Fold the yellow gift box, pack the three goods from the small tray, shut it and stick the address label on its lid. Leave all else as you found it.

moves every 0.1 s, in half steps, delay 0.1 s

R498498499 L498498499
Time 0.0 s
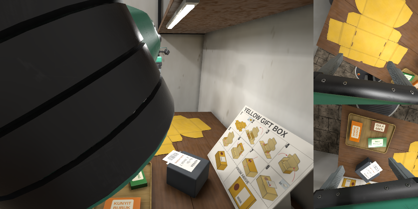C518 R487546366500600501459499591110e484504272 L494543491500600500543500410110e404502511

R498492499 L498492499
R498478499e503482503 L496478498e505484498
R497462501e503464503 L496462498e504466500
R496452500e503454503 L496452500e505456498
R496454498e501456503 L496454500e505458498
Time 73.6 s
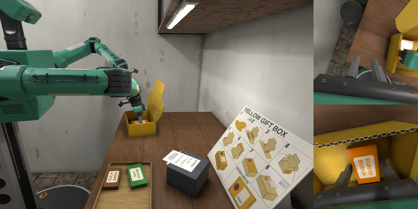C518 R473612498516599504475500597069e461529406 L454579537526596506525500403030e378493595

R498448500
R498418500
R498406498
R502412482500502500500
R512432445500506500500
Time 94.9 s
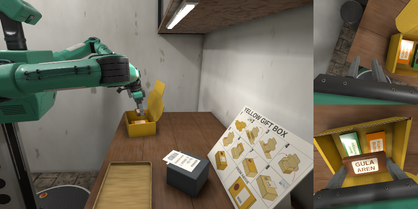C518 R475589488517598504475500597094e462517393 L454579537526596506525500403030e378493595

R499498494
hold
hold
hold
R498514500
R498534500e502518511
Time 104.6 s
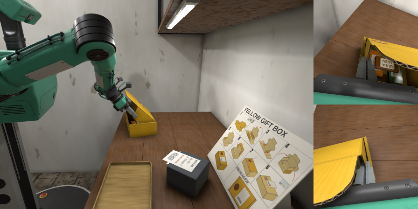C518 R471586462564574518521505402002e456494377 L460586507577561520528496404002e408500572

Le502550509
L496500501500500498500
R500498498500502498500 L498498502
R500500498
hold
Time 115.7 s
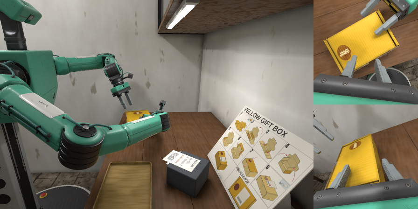C518 R488592471469532589594526523080e447561351 L460579485536593489460504408045e408521577

R516450397506524540500 L558488537478448536500
R505464411508532557500 L560488537478448536500
R499472426509536565500e451494432 L558488537478450534500
R495478436510538568500e450490436 L549490531482458527500
R495480436510540570500 L536492522486468519500
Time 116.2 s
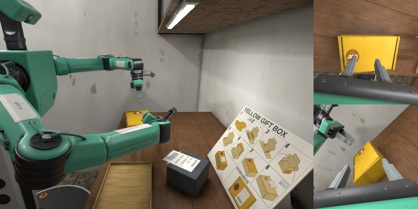C518 R492582446483516597575566503080e436556331 L477576495511597480511479403045e409525576

R496480434510540568500 L516494512494482511500
R498482432510542566500
R499486430511546562500 L498498502
R501490429511552553500
R502494435508552539500
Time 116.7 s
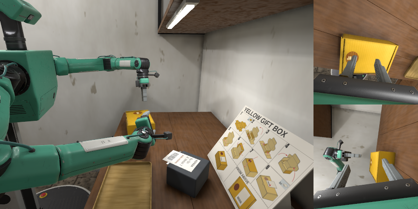C518 R492578427519505598521597491080e418550312 L480575497506597477523476406045e410526575

R502498443506550528500
R502502451506546520500
R501504465502536511500
R500502480501524506500e473518492
R501500486502520502500e474532497
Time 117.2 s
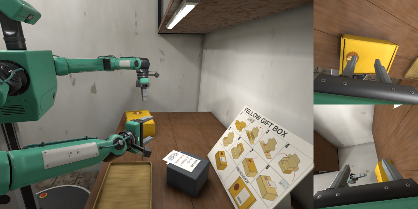C518 R493578413555509583496600492080e401548302 L480575497506597477523476406045e410526575

R501500488500520502500e467558503
R497502487500518502500
R497498485500518502500
R499498484500520502500
R501500478500526500500
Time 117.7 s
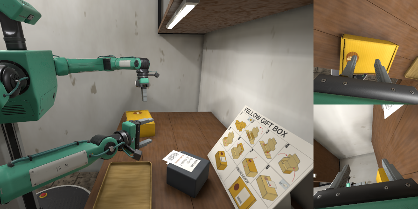C518 R494579408569511572492599493080e391563303 L480575497506597477523476406045e410526575

R501502465500536500500e426644570
R501504457500546502500e428638587
R502504451498552502500e440624598
R502508441498562502500e449616612
R502514433500568502500e457614634
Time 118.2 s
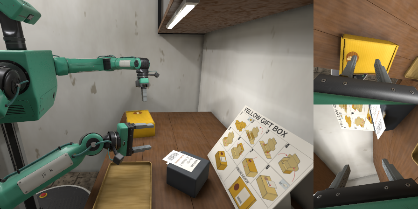C518 R494582396591514539487599495080e372597321 L480575497506597477523476406045e410526575

R509534449500554500500e467592628
R513554476500532500500e478562602
R511538494500514500500e489532559
R504510501e501512523
Re505502505
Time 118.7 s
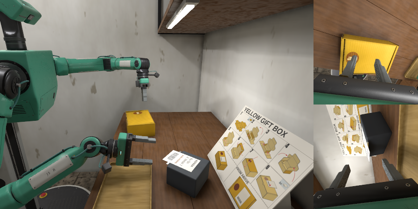C518 R496592386599516507484599500080e363616347 L480575497506597477523476406045e410526574

hold
hold
R498498502
hold
R498498502
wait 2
R515508495498502500460 L498498500498500500486
R533518491498502500460
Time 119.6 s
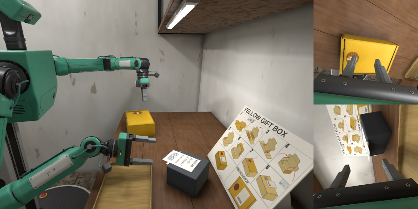C518 R497593386599516506484599499076e364617349 L480575497506597477523476406041e410527575

R543520491500500500460
R546516494500500500472
R542510497
R531504500
R514500501
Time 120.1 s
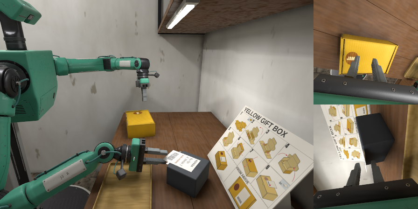C518 R508597384599516506484599499026e371617349 L480575497506597476523475406031e410527575

hold
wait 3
R498498502500500500474
hold
hold
hold
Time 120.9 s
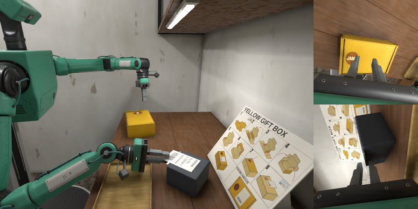C518 R509597385599516506484599499005e373617350 L480575497506597476523475406031e410527575

R496498501
R491488506
R479466514
R464438523500500500500
R453436547500490498500
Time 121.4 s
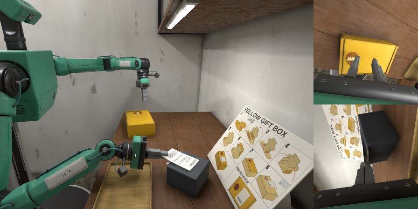C518 R507593386599516506484599499000e373617349 L480575497506597476523475406031e410527575

R446456582503474497500
R440476608503462495500
R438488620504454493500
R437496622504452493500e506478462
R438498620504452493500
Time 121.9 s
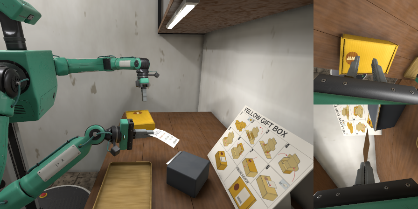C518 R493583409595511531489599498000e373613342 L480575497506597476523475406031e410527575

R436498619504452491500
R435496621504450491500
R436498619504454493500
R438500618503458495500
R442500617503468495500 L499502494502500500500
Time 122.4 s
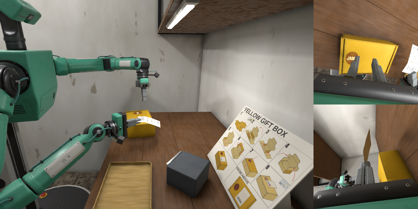C518 R477582442573503568497600499000e382607335 L480575497506597476523475406031e410527575

R449502616503480497500e530536572 L502508482508500502500
R457512605499490504500 L504518462512502503500
R466522585497496512500 L508526444518504504500e543490433
R479530553496498518500 L509538439520504504500e545496426
R489532522496500520500 L508550444516502501500e539510431
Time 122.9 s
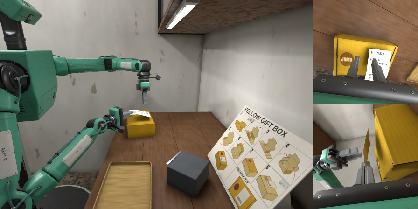C518 R465585471561503579495600499000e388615352 L482579490504599485522484404031e417525566

R495526505497500516500 L504554464510502500500e524516454
L501544486e511518478
L498526498502500500500e504516491
Re507494497 L497510503
L498500502
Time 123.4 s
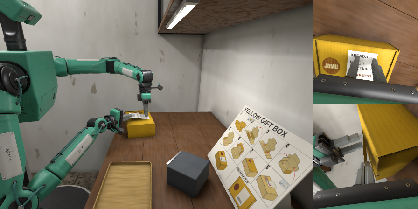C518 R464590474560511579485599497000e388617355 L483591481502600494521493402031e422528555

hold
R498502500
hold
hold
L498502500
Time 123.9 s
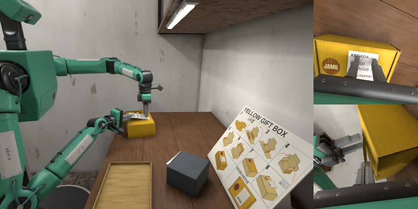C518 R464591474560511579485599497000e388616354 L483592481502600494521494402031e422528555

L498506500
L498510500
L498510502
L498510502
L498510502
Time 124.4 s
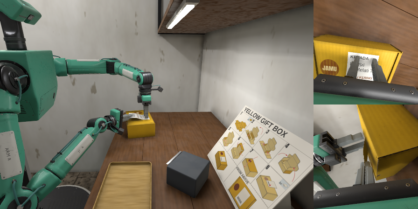C518 R464590474560511579485599497000e388616354 L483594481502600494521494402031e422529555

L498498502
hold
L498498500
hold
hold
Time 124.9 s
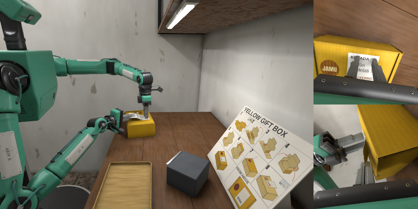C518 R464591474560512579485599497000e388616354 L483594481502600494521494402031e422530555

hold
L498502500
L498506500
L498506500
L498506500498500500500
hold
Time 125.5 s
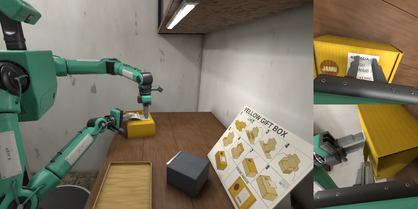C518 R464591474561512579485599497000e388616354 L483594481502600494521494402031e422530555

hold
R498498500500500500512
hold
hold
hold
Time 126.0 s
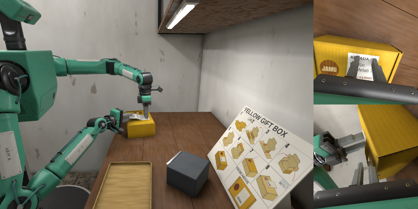C518 R464590474561512579485599497012e388616355 L483594481502600494521493402031e422530555

R495498497
R486498491
R474496480
R462494469500498498500
R459490461501494496500 L498500502
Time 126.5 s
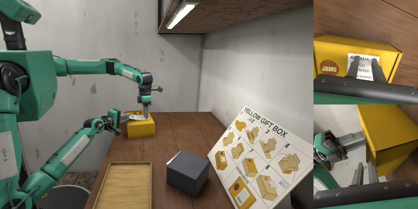C518 R460590471561512579485599497012e386616352 L483594481502600494521493402031e422530555

R461484451502490492500 L496490501498500502500
R463478443502484490500 L478486497
R464476439501482488500 L449490491
R467476444501484486500 L445502490
R472482457503486488500 L466516495
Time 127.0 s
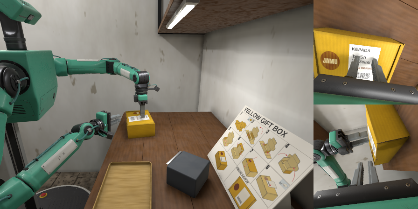C518 R450585456551506586494600497012e383602329 L477593480502600493521493403031e421529558

R485488472501490494500 L488520499
R494494489 L498512502
R498498500 L498502502
L496490501e500492500
L478486497e496490507
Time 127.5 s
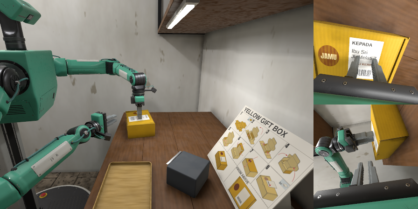C518 R448583451546503588498600497012e384591318 L474594479502600493521493402031e420531559

L447488491e493492515
L443502490e493504513
L468516495e497508505
L490520500
hold
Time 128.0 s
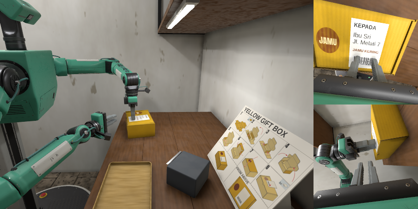C518 R447583451547503588498600497012e384591318 L465595477502600493521492403031e419530562

L496508501500500502500
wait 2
R498498502500500500540 L496494501
R498498502500500500540 L497476505
R498498502500500498540 L496438528496500499500
R496498501500500498527 L493408552494500499500
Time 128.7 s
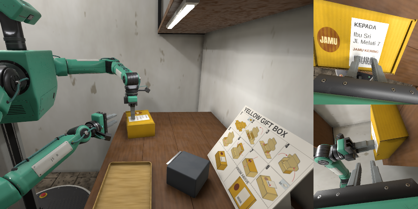C518 R448583451547503588498600497033e384591318 L465593478501600493521493403031e419529562

L492416576494500499500
L491440588492500498500e448478571
R500498502 L492452592492500500500e442482571
L491454590492500500500
L492460576494500499500
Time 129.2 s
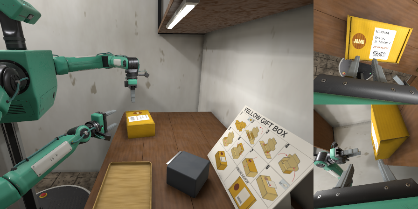C518 R448583451547503588499600498060e383591318 L464574498503599486521486403031e406521579

L494468558494500499500
L495484532
hold
hold
L498498500
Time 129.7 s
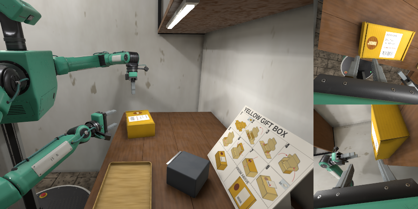C518 R448583451547503588499600497060e384592318 L462567510503598482521482404031e398520588

hold
hold
hold
R498500498
hold
hold
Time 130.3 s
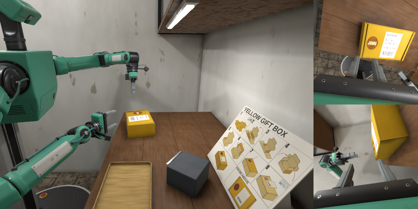C518 R448583451547503588499600497060e383591318 L463567510503598482521482404031e398520588

hold
hold
hold
hold
hold
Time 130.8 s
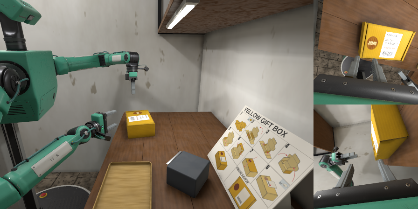C518 R448583451547503588499600497060e383591318 L463567510503598482521482404031e398520588

hold
hold
hold
hold
hold
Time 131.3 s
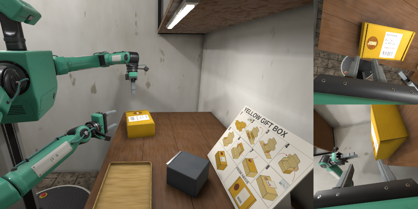C518 R448583451547503588499600498060e383591318 L463567510503598482521482404031e398520588

done
